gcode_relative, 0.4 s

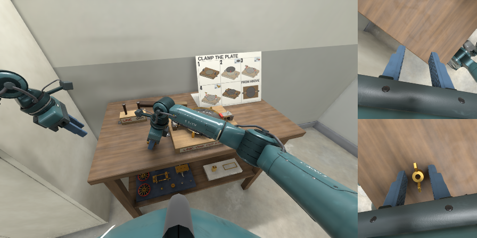R 488 120 17, 2 34 -94, 100 -6 0, 36. L 445 346 147, 22 -26 -94, -77 -64 0, 40. Base. Head 0 41. Camera 114 0 482, 76 0 -66, 0 -100 0

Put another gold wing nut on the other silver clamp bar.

T1 G91 G1 X0.0 Y0.0 Z-1.9
